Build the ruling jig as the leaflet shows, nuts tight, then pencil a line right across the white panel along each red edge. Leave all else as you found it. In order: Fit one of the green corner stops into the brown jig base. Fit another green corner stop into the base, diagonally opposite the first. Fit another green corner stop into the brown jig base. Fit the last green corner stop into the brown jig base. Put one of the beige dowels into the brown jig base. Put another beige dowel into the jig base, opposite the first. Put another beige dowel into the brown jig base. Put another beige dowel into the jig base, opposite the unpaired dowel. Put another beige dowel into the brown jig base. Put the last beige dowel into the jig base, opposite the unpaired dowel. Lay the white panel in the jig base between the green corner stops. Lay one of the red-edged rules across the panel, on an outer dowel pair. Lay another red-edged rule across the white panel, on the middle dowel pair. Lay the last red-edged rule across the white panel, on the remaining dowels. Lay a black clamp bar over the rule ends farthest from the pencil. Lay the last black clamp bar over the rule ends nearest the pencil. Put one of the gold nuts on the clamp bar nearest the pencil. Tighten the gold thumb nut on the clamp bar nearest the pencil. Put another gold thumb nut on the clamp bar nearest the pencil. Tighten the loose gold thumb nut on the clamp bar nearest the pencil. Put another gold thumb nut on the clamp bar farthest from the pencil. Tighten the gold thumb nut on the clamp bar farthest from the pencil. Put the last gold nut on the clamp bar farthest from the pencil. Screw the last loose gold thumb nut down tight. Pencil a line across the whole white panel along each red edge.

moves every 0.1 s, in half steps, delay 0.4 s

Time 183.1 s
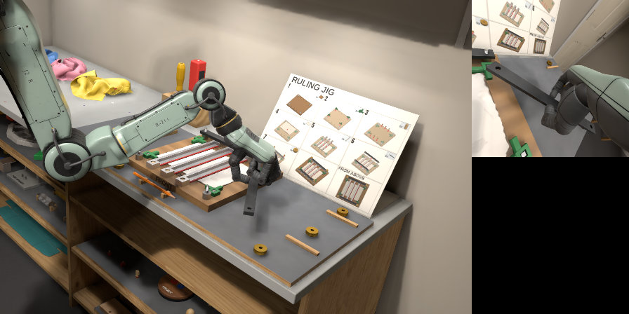C525 R525641520504600499599496491009t522536628i524574631m508554576r486552568e419622495

R407504535500452502500
R407510535500452502500
R406514537501450502500
R416518533501454502500
R434524527501464502500
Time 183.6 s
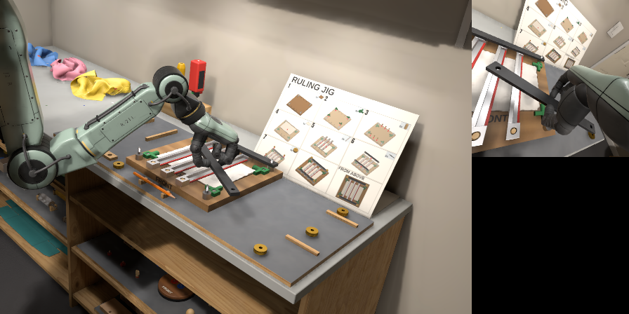C525 R502637529504600501595496532009t522536628i524574631m508554576r486552568e402626489

R457520516501476502500
R482510508
hold
hold
hold
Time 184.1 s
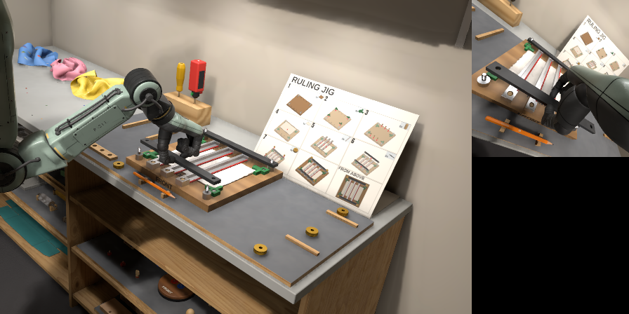C525 R477641539504600502570496571009t522536628i524574631m508554576r486552568e388626484

R500502500
R498508500500504500500
R498510500500506500500t502511496
R498510501
R500510502
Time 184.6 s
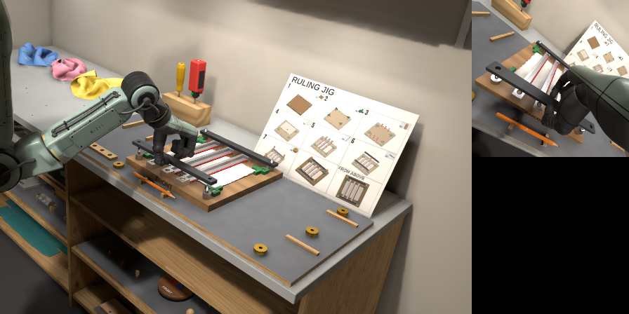C525 R475642540503600503567496574009t522536628i524574631m508554576r486552568e386626484

R500510500
R500512500
R500512500
R500510500
R500510500
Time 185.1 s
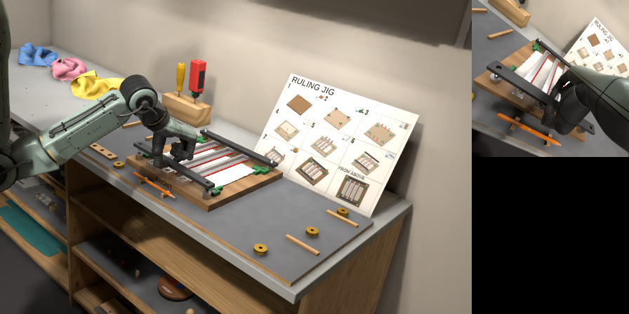C525 R474645540503600503569496572009t523536629i524574631m508554576r486552568e385626483

R500514500
hold
R500498500
hold
hold
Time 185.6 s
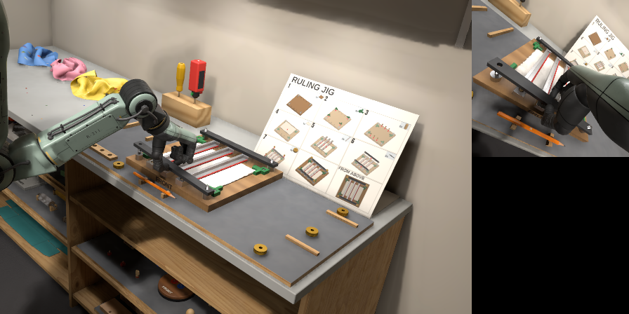C525 R475647540503600503569496572009t523536628i524574630m508554576r486552568e384626482

hold
hold
hold
hold
R500498500
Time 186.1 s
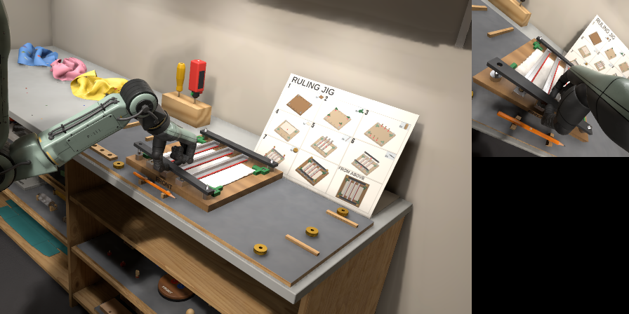C525 R475647540503600503569496573008t523537628i524574631m508554576r486552568e384626482

R498496500
hold
R498498501498498500500
hold
hold
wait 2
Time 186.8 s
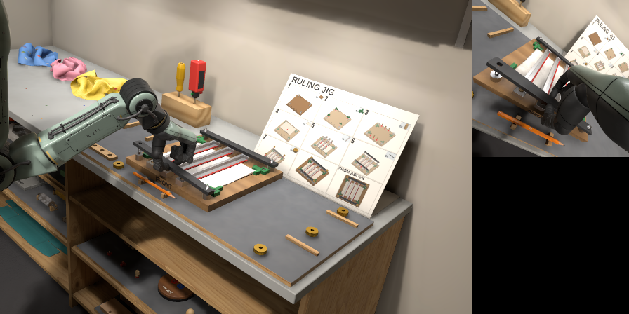C525 R474647540503600503569496573008t523537628i524574631m508554576r486552568e384626482

hold
R500504500
R498510500
R498512500
R500508500
R500504500
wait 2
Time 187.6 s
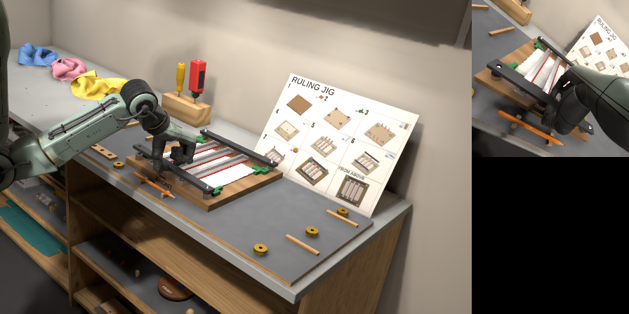C525 R474648540503600502568497573008t523537628i524574631m508554576r486552568e383626482

hold
R500498500t501505498i500494497
Rt501500500i500499500
R500498500t500499500i500501500
R500498500
Rt500499499i500501499
